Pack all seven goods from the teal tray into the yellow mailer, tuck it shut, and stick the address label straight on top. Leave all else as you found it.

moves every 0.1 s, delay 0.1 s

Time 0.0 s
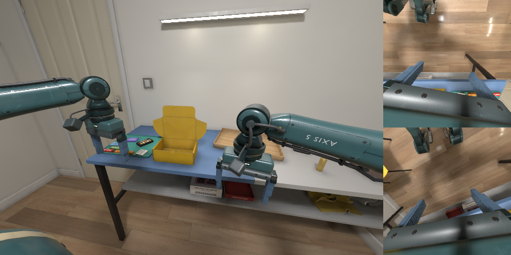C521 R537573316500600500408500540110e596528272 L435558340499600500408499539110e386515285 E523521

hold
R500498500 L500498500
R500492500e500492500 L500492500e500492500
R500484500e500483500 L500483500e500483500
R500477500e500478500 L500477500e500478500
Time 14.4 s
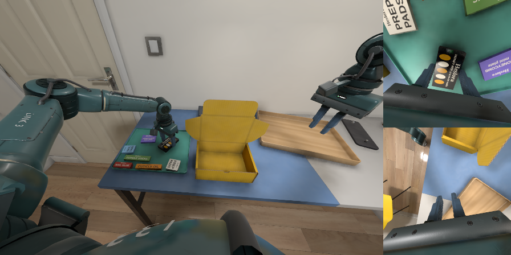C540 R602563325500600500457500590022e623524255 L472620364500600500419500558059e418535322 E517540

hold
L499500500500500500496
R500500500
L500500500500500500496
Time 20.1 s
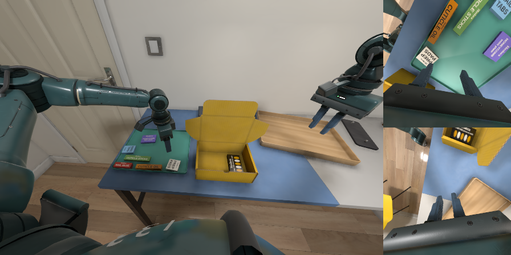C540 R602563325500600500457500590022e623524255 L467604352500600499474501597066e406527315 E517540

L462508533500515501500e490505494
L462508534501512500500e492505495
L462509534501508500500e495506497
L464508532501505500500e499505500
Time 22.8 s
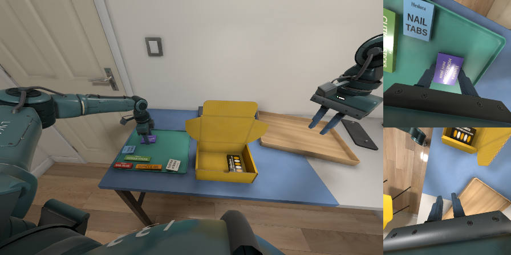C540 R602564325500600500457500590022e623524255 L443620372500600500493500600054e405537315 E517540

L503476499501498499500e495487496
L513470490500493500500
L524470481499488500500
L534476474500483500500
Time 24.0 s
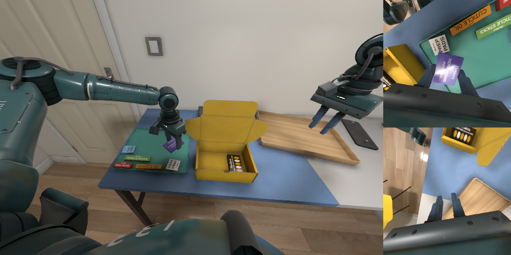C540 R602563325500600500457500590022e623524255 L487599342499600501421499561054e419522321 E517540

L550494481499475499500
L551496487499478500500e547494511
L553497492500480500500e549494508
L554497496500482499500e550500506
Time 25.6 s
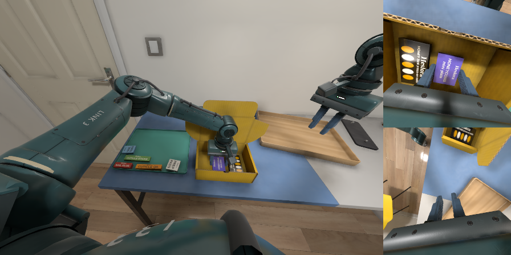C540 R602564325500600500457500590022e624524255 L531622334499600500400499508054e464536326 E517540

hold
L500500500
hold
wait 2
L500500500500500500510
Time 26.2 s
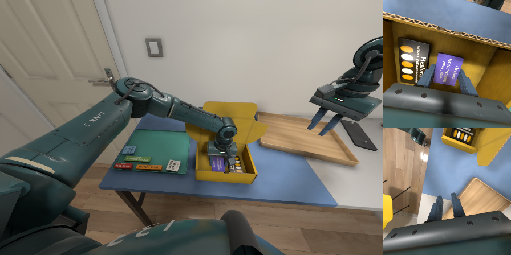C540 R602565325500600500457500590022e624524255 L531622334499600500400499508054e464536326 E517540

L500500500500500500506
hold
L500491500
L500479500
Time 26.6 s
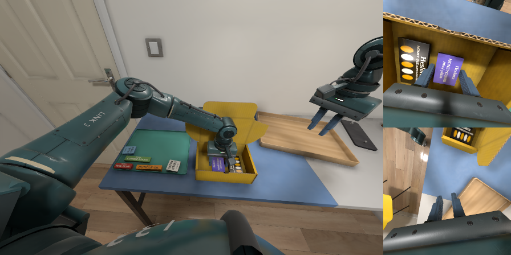C540 R602565325500600500457500590022e623524255 L531621334499600500400499508060e463535326 E517540

L500465500
L499456500500499500500e491474499
L488460500500493499500e482472499
L472471499500486500500e469477500
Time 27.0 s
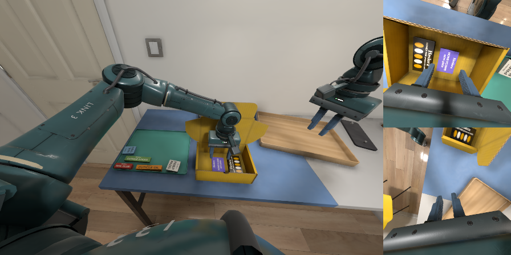C540 R602565325500600500457500590022e623524255 L529604334500600501400500503060e458524326 E517540

L458485498500480500500e459485500
L451495498500476500500e454489498
L448501498499474500500e452492495
L448501498499474500496
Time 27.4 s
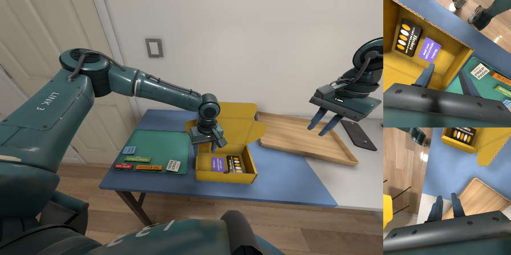C540 R602565325500600500457500590022e624524255 L506601333501600501407501465060e438519325 E517540

L448502499499474501500
L448504501499474501500
L448506504500473501496
L449507506500473500500e457503481
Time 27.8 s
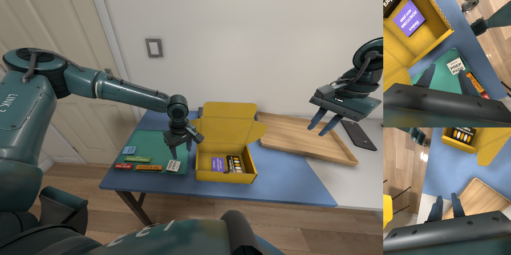C540 R602565325500600500457500590022e624524255 L485602334500600501425500434052e417520320 E517540

L449508507500474500496e455513478
L449509508500475500500
L449510508499476501496
L450509508500477501500e464519472
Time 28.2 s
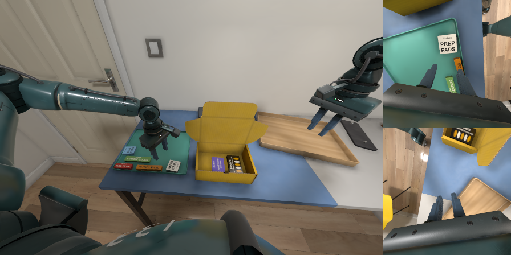C540 R602565325500600500457500590022e624524255 L463606337500600500455500410044e398525309 E517540

L450510508500478501496
L451510508500478500500
L460508506500482500496
L471506504500488501500
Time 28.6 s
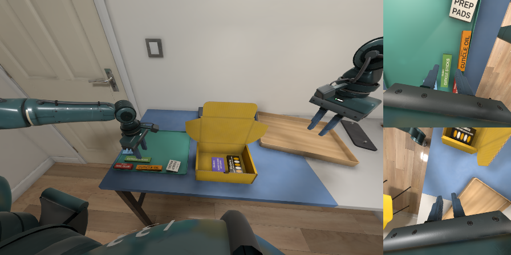C540 R602565325500600500457500590022e624524255 L441610340500600500488500401036e385532297 E517540

L485503502500494501500
L495501501500498500500
hold
hold
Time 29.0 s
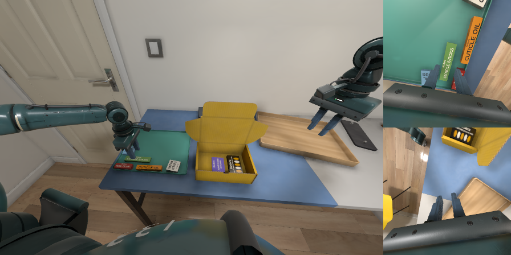C540 R602565325500600500457500590022e624524255 L438611341500600500492500400036e384533294 E517540

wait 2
Re499505501 L500507500500499500500e500508500
L499515500
L499519500
L499519500500499500496
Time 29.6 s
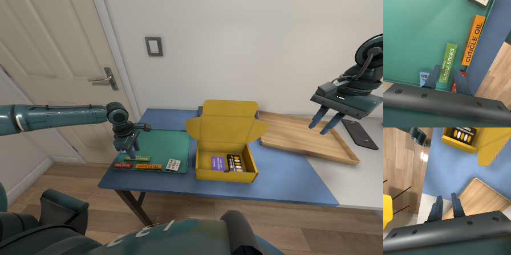C540 R602563325500600500457500590022e623524255 L438614341500600500492500400036e384534295 E517540

L500518500
L500515500500500500496
L500509500
L500502500500500500496
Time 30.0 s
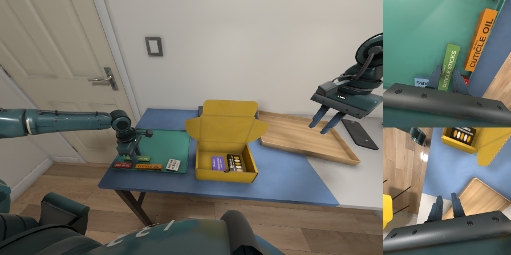C540 R602563325500600500457500590022e623524255 L438621341500600500493500400028e385535297 E517540

L500500500
L500500500500500500496
hold
hold
L500487500
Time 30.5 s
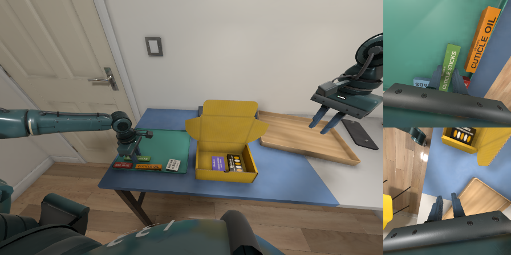C540 R602563325500600500457500590022e623524255 L438620341500600500493500400025e385535297 E517540

L502474500500501500500
L512466498500504500500
L525464495500508500500
L538470492500514500500
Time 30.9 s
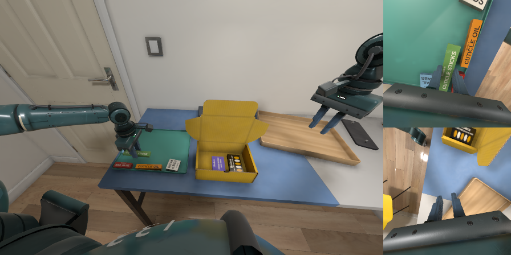C540 R602563325500600500457500590022e623524255 L446605340500600500484500401025e385533297 E517540

L548479490500518500500
L552484489500521500500e529486530
L552485490500522500500e533484530
L551484490500524500500e535486528
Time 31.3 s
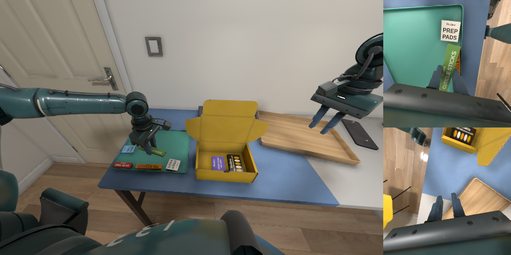C540 R602563325500600500457500590022e623524255 L465599335500600501458500409025e397527309 E517540

L551485490499527499500e538488526
L550487493499530499500
L549488497500531499500
L546490501500531500500
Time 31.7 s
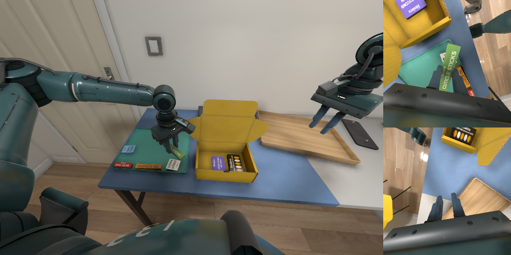C540 R602563325500600500457500590022e623524255 L490592332500600500419500442025e415522319 E517540

L544492503500531500500
L543493505501532499500e540496512
L541494505501532499500
L540498505500531499500
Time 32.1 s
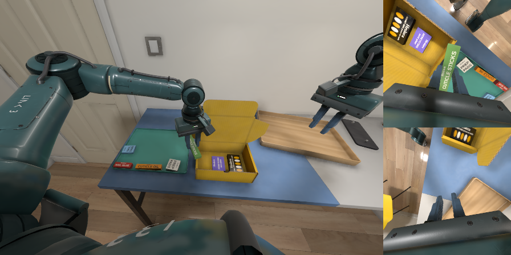C540 R602563325500600500457500590022e623524255 L507589334500600500402500480025e433521325 E517540

L537505504500528500500
L523523503500518500500
L507541501e511520504
L499549501e505522503
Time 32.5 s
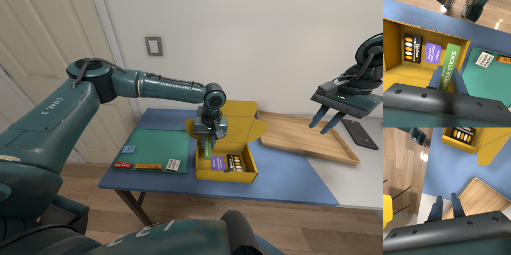C540 R602563325500600500457500590022e623524255 L517602335499600499400500508025e445528327 E517540

L499547501e504523502
L500540500e503519501
L500531499
L500522500
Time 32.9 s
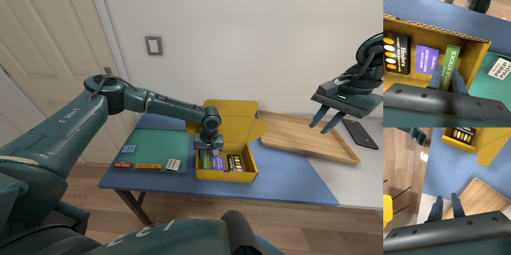C540 R602563325500600500457500590022e623524255 L517618335500600499400500508025e447536328 E517540

L500514500
L500506500
hold
hold
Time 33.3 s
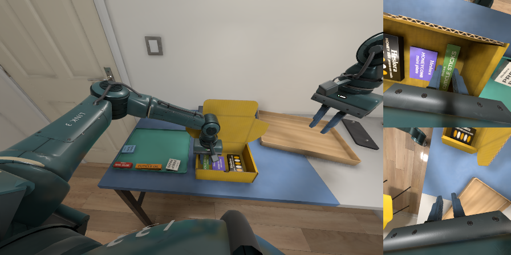C540 R602563325500600500457500590022e623524255 L517620335500600500400500508025e448538328 E517540

L500500500500500499510
L500500500500500499506
L499500500500500500500
hold
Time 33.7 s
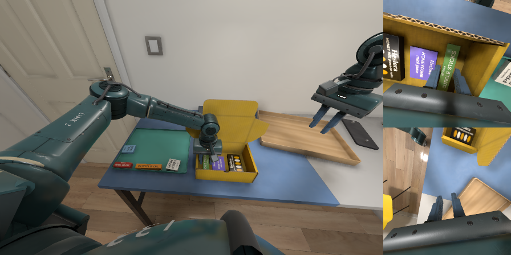C540 R602563325500600500457500590022e623524255 L517620335501600500400501508031e447538328 E517540

L500498500
L500489500
L500478500
L500465500
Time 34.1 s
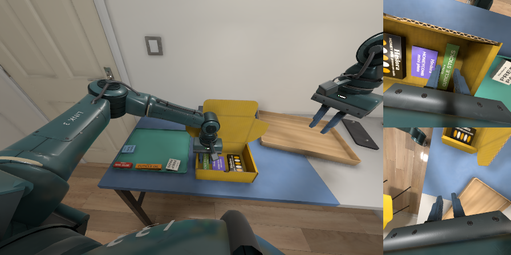C540 R602563325500600500457500590022e623524255 L517613335500600500400500508031e446536328 E517540

L499456500e493474498
L495453499500501500500
L488457498500502500500
L473477497500504500500
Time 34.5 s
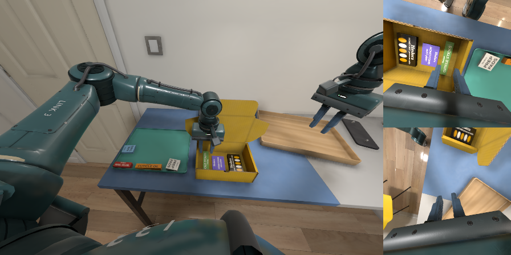C540 R602562325500600500457500590022e623523256 L514596335501600500400501509031e441525327 E517540

L458498495500506501532
L453512495500506501500
L453517495500506500500e458507489
L456523495500505500500e460507487
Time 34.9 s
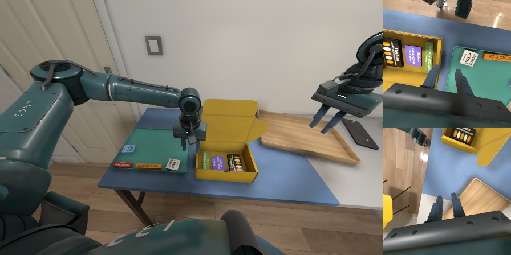C540 R602563325500600500457500590022e623524255 L493600333501600500402501519053e422527323 E517540

L460526496500503500500
L470523498500502500500
L480516499500502500500
L490508499
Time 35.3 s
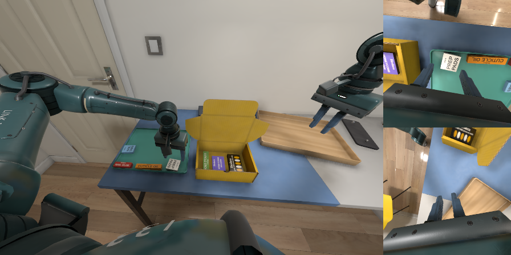C540 R602562325500600500457500590022e623524255 L481608331501600500403501522063e410531318 E517540

hold
hold
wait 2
L501508501500500501500
L501515502
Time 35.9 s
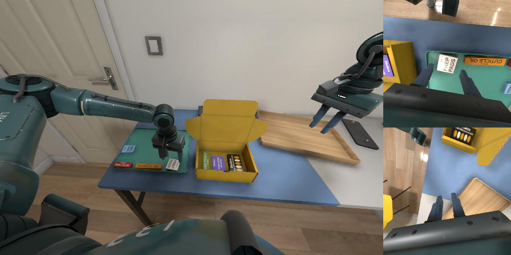C540 R602562325500600500457500590022e623524255 L481609332501600500403501522063e411531318 E517540

L501519502
L500520500500499500496
L500518500
L500514500
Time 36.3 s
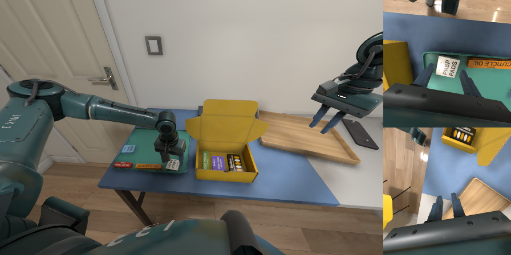C540 R602562325500600500457500590022e623523255 L481618332500600500402500521059e412535320 E517540

L501508500500500500496
hold
L500500500500500500496
hold
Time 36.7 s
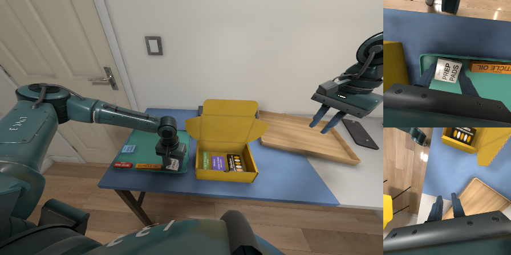C540 R602562325500600500457500590022e623524255 L481620332500600500402500521052e413536320 E517540

L500500500500500500496
hold
hold
L500488500500500500506e498491499
L501476500e497487498
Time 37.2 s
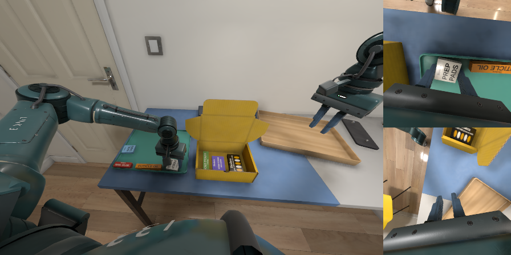C540 R602563325500600500457500590022e623524255 L481617332500600500402500521051e413536320 E517540

L509465500e501483500
L518460499500499500500e509481503
L530462498500497500500
L540470497500495500500
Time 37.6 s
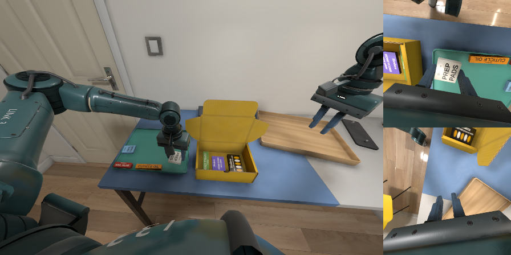C540 R602563325500600500457500590022e623524255 L491600332500600500402500518051e417528321 E517540

L547480500500495500500
L550489503500495500500
L552495504500496500500e550497510
L553499505500497499500e552500507
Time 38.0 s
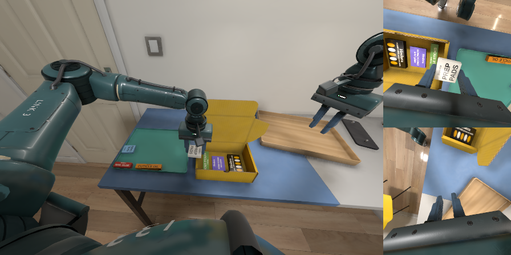C540 R602563325500600500457500590022e623524255 L510596332499600500401499512051e438525326 E517540

L550507505500497499500e548507504
L545516505e545512501
L531529503501499499500e533518500
L516538502501499500500e521522500
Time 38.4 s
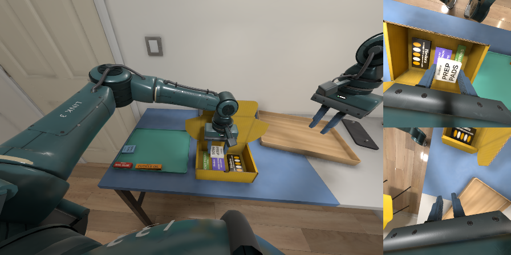C540 R602563325500600500457500590022e623524255 L529603334500600500400500509051e457530327 E517540

L506537501e510520499
L501530501e504516500
L499520501e501511500
L500512500e502504500
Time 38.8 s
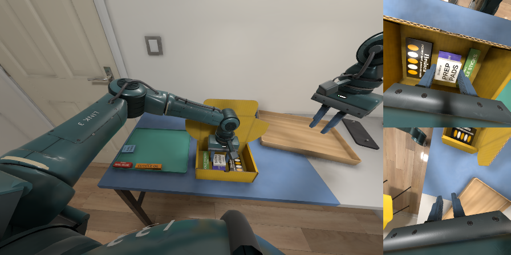C540 R602563325500600500457500590022e623524255 L531616334500600500400500508051e460537327 E517540

L500508499e501503500
hold
hold
hold
L500500500500500500510
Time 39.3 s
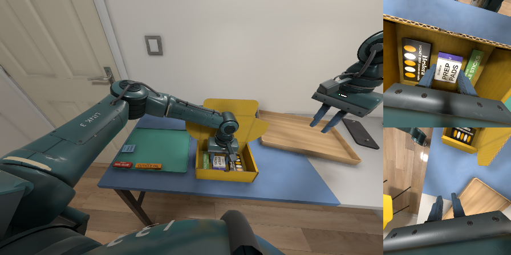C540 R602562325500600500457500590022e623523256 L531617334500600500400500508051e461537327 E517540

L500500500500500500506
hold
hold
L500498500
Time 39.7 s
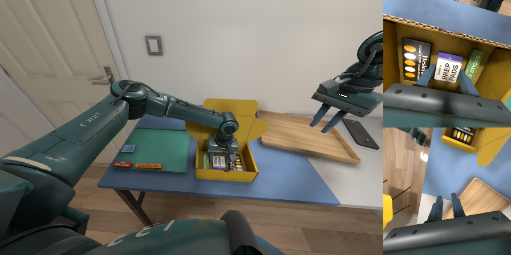C540 R602562325500600500457500590022e623523256 L531617334500600500400500508057e461537327 E517540

L500488500
L500475500
L499461500500499499500
L494454500500496499500
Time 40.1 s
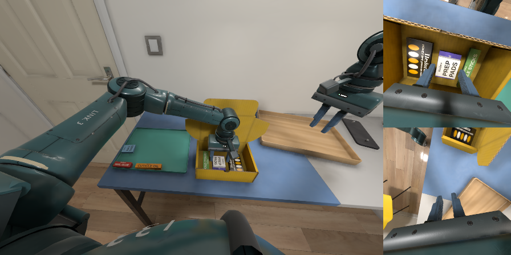C540 R602562325500600500457500590022e623523255 L531607334500600501400500508057e458532327 E517540

L476467499500486500500e473479501
L459486498499475501500e459483500
L450497497499469500500
L448500497499468500500
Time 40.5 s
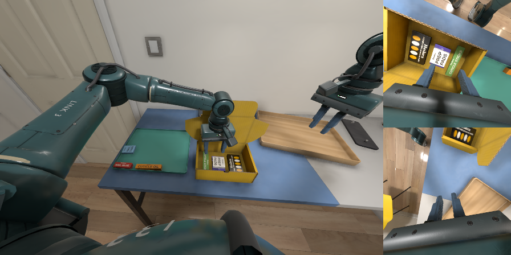C540 R602563325500600500457500590022e623524255 L515598333501600501403501475057e442526327 E517540

L449500498499468501500
L449501500500467501500
L448502502500467500500e453497485
L449502505499468500500
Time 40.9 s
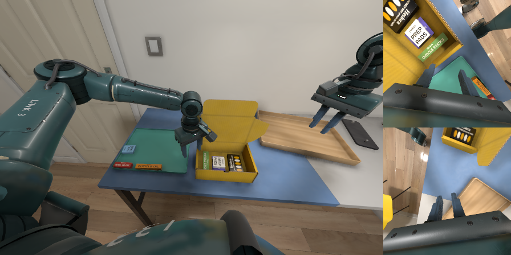C540 R602563325500600500457500590022e623523255 L495599333500600501423501437057e420524322 E517540

L450503509499469500500
L449504513500469501500
L449504517500469501500
L450505521500470501500e468504477
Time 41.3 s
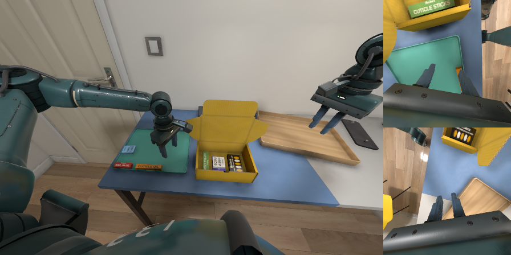C540 R602563325500600500457500590022e623524255 L470601339500600501466501406057e402527313 E517540

L450507522500475500500e473506478
L450508521500480500500e475507478
L449509518500486501500
L448509517500491501500
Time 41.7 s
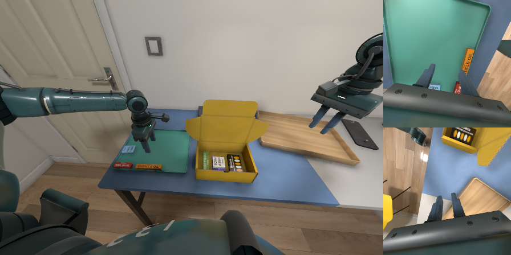C540 R602563325500600500457500590022e623524255 L451603347500600500496501400057e391530303 E517540

L449510515500495500500
L451511513
L460509510
L472506508
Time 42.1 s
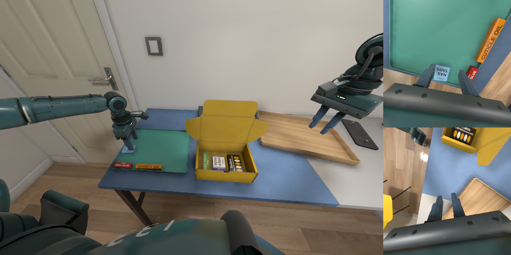C540 R602563325500600500457500590022e623524255 L427608353501600500502500400057e384534295 E517540

L486503504
L496500502
L500499500
hold
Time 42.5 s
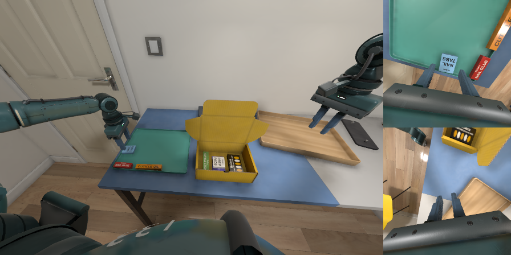C540 R602563325500600500457500590022e623524255 L423609354500600500502500400057e383535294 E517540

L500500500
hold
hold
L500507500
L500515500
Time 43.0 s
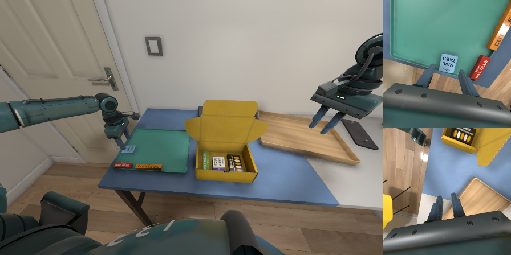C540 R602563325500600500457500590022e623524255 L423611354500600500502500400057e383535294 E517540

L500519499500499501500
L500520499500499501496e504501505
L500518500e504500505
L500514500e503500504
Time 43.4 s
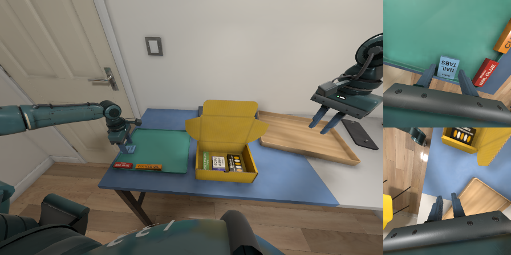C540 R602563325500600500457500590022e623524255 L423618354499600500503500400053e385535296 E517540

L500508500500500499496
hold
L500500500500500500496
hold
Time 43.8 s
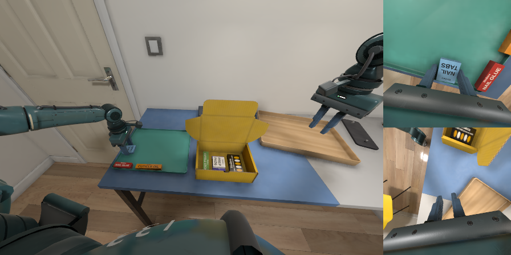C540 R602563325500600500457500590022e623524255 L423620354500600500503500400045e385535297 E517540

L500500500500500500496
hold
L500500499500500500496
hold
L500498500
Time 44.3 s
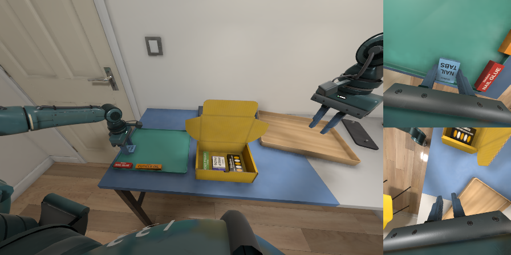C540 R602563325500600500457500590022e623524255 L423620354500600500503500400044e385535297 E517540

L500488500
L503477500
L516471497
L531471494499501500500
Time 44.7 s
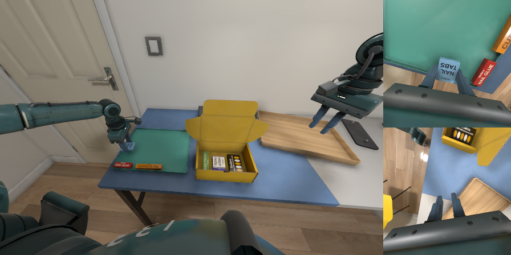C540 R602563325500600500457500590022e623524255 L426612354500600500503500400044e384534295 E517540

L543478492
L550486489500501500500
L552490487500501500500e520490522
L551491486499502500500e524489524
